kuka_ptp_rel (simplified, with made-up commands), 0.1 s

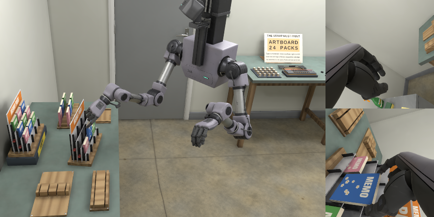R joints 35 -6 83 -7 -62 -48, 709 -266 194, 43 -48 -77, 80 59 8, 47, tips 16 4 124, 24 88 126, 5 44 64, -12 42 57, -28 40 52. L joints 9 25 131 11 -69 0, 539 355 294, 55 22 -80, -83 24 -50, 14, tips 15 -32 124, 22 -62 125, 5 -61 125, -12 -62 122, -31 -63 110. Torso joints 463. Base. Camera 1601 1037 1189, -66 -57 -50, -68 73 6

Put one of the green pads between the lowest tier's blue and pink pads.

R: PTP_REL {A1 -0.52, A2 0.16, A3 -0.52, A4 0.11, A5 1.03, A6 0.07}
R: GRIP(31.8)
L: GRIP(14.6)
